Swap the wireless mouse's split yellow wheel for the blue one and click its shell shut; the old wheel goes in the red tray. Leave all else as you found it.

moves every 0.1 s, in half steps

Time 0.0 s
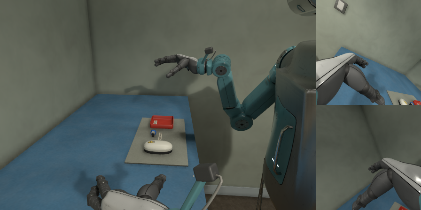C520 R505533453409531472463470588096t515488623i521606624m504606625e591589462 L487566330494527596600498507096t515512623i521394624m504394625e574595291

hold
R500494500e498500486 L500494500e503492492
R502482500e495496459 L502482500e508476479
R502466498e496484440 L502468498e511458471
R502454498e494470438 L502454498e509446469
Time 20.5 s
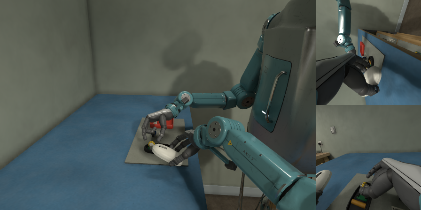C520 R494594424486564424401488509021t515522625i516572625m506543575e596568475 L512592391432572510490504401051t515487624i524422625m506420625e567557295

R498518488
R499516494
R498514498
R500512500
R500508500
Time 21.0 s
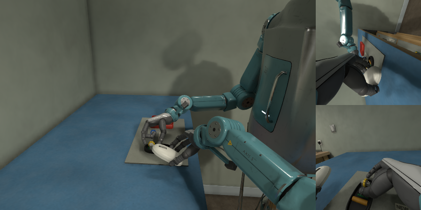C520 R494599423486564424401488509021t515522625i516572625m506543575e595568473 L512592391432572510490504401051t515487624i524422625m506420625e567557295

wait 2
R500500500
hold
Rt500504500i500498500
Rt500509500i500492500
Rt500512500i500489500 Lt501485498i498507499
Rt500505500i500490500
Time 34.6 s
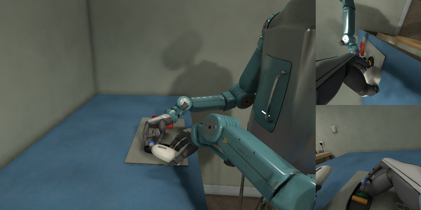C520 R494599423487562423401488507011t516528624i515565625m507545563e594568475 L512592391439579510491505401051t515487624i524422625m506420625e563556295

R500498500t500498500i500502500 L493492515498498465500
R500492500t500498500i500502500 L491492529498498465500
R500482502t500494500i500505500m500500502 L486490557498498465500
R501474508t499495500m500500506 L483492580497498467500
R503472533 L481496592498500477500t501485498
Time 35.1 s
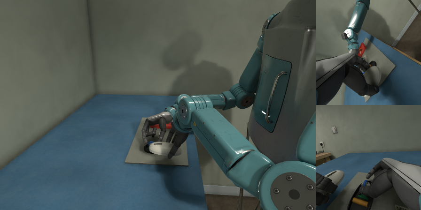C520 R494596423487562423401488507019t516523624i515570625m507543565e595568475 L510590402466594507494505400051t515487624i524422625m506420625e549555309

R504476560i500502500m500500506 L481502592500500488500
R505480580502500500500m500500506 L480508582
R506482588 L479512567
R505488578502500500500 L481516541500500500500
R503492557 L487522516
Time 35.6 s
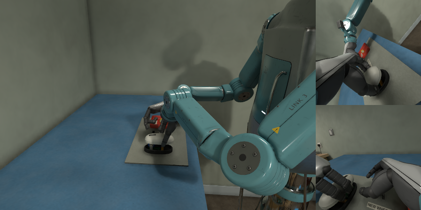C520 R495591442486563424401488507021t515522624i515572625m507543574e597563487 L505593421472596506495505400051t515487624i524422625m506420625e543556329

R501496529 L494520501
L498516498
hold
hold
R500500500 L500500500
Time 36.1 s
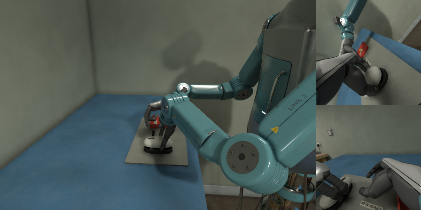C520 R496591446486564424401488507021t515522624i515572625m507543574e598562489 L504596421472596506495505400051t515487624i524422625m506420625e544556329

hold
hold
hold
hold
hold
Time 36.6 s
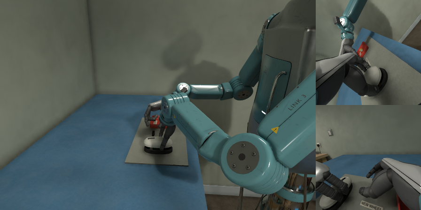C520 R496591446486564424401488507021t515522624i515572625m507543574e598562489 L504596421472596506495505400051t515487624i524422625m506420625e544556329

hold
hold
hold
hold
Rt500501500
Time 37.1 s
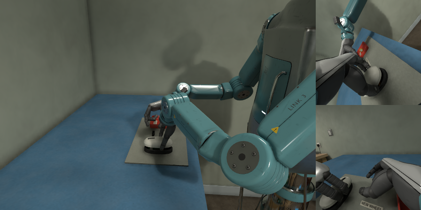C520 R496591446486564424401488507021t515522624i515572625m507543574e598562489 L504596421472596506495505400051t515487624i524422625m506420625e544556329

Rt500505500i500495500 L500504500
Ri500491500 L500508498
Rt500505500i500496500 L502512498
Rt500504500i500496500 L500512498
Rt500504500i500497500 L500510500
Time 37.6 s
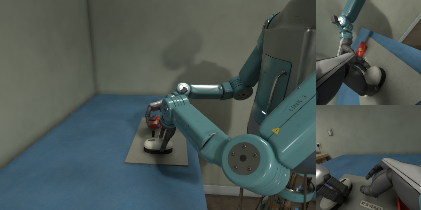C520 R496591446486564424401488507012t516527624i515566625m507543574e598562489 L504598421472596506494505400051t515487624i524422625m506420625e544557329

Rt500501500i500498500 L500508502
Rt500505499i501494499m500500499 L500508500
Rt500501500i500499500m500500501 L500506500
Rt500504499i500496499m500500499 L500506500
Rt499500500i499501500m500500501
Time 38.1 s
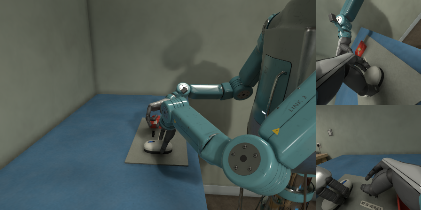C520 R496591446486564424401488507006t516531624i516562625m507543574e598562489 L504600421472596506495505400051t515487624i524422625m506420625e545557330

Rt500502500i500498500
Rt500505499i501495499m500500498
Rt500499500i500502500m499500500
Ri500503501
Rt500500501i500501501 Lt501488499i500505500m500506499
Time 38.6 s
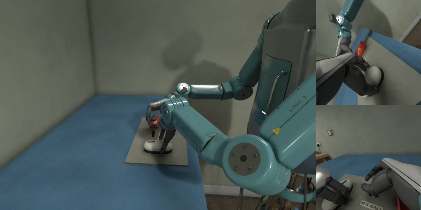C520 R496591446486564424401488507003t515534624i516560624m506543573e598562489 L504600421472596506495505400051t515487624i524422625m506420625e545557330

Rt500503501i500498501m500500501 Lt500496500i500502500m500502500
Ri500495500 L500502500498500498500t500501500i500499500m500499500
Rt500505500i500495500 L498500500t500501500i500499500m500499500
Rt500505500i501494500 Lt500502500i500498500m500498500
Rt500505500i501495500 Lt500502500i500497500m500498500
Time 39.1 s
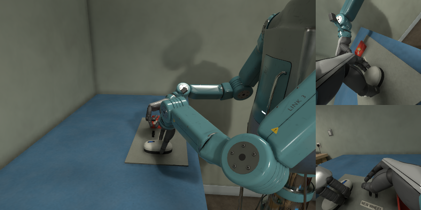C520 R496591446486564424401488507000t515537625i516557626m506543574e598562489 L504600421473596506495504400054t515489624i524420625m506419625e544557330

Rt500505500i501494500 L500498500t500505500i500493500m500494500
Rt500502499i500497499 L500492500t500509500i500489500m500490500
Rt500506498i501493498m500500499 L500482500
Rm500500497 L500468500t500505500
R503500494502500500500t500505499i500495499 L499456496504500503500m501498500
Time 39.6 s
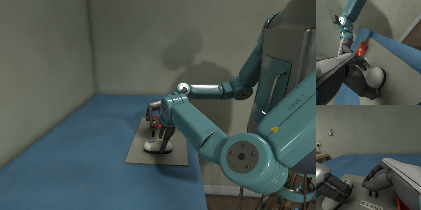C520 R496591446486564424401488507000t515541624i517552626m506543573e598562489 L504596421473596506495504400074t515498624i524409625m506409625e543556330

R508498475506500499500i500496499m500500497 L498448475513498508500
R515496450512500498500m500500497 L500450449522496514500
R520494428516500499500i501495498 L499454423533494520500
R524496419518500499500m500500498 L499458409541494523500
R521498422516502499500 L498460404544494526500
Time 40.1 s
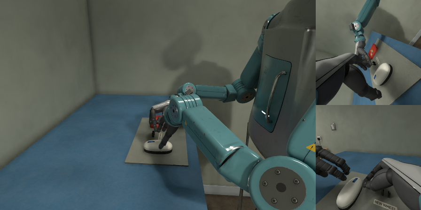C520 R499590435487571430401488506000t515540625i517551626m506543569e600565484 L503584409461589522496523403075t515499624i524409625m507408625e551556308

R517502434514502498500i501496499 L499462409542494527500
R510514455 L498468425535494522500
R502522474t500504498 L499476445526494516500
R500522490 L497488471515496509500
R500520498 L498498489
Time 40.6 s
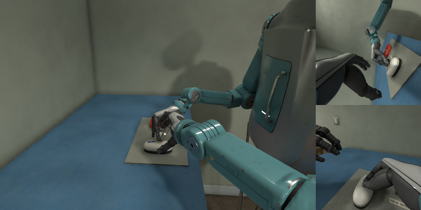C520 R502593422487576436401488506000t516541624i517552626m506543569e600569476 L503575391444569545494551414075t515499624i524409625m507408625e562548286

R504524501t500505498i501495498
R504530501t499509497i501491497m500501499
R504534501t499509497i502489496m500500497
R504540499t498509497
R506542499m500500497
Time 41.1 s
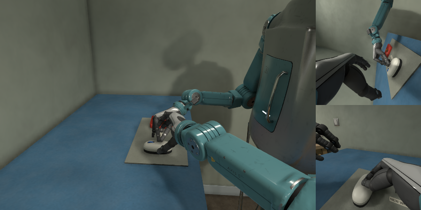C520 R502594423485575435401486507000t521542624i518551626m506544566e601568476 L503575391444569545494551414075t515499624i524409625m507408625e562548286

R507544497m500501497
Rt495509497i500489496
R507542497t495510497
L496500499500500500500
hold
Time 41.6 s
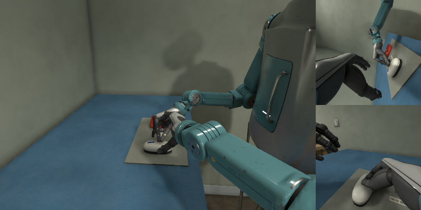C520 R502595423485574435401485507000t521543624i519552626m506545563e601568477 L503575391444569545493551414075t515499624i524409625m507408625e562548286

hold
R503534496t495502499i499494498m500500502
R503524496t494490501i498507500m500500506
R501508496t494482501i497519501
R498490500t494480500i497520499m500499508
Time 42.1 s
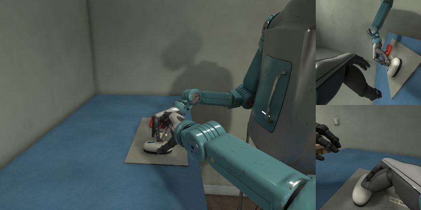C520 R502594422486576436401487506000t519535624i517557627m506544569e601569476 L503575390444569545494551414075t515499624i524409625m507408625e562548286

R498472512500500498500t494480500i497523497m500500505e495498503
R499454528496500499500t495485500i498510498m500500502e499492520
R505448556492498501500t499497500i499502500m500500502e504482547
R505448580486498502500t501503500i500497501
R503450592484498501500 L500502502
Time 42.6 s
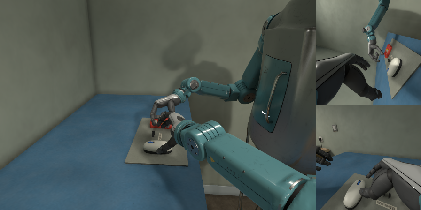C520 R503582436487571431401488506021t514522624i515572625m506544574e602565485 L502575391444569545494551414075t515499624i524409625m507408625e562548286

R503452590484498501500
R504460574486498502500
R503470553490498500500
R501484529
R500496510498500500500
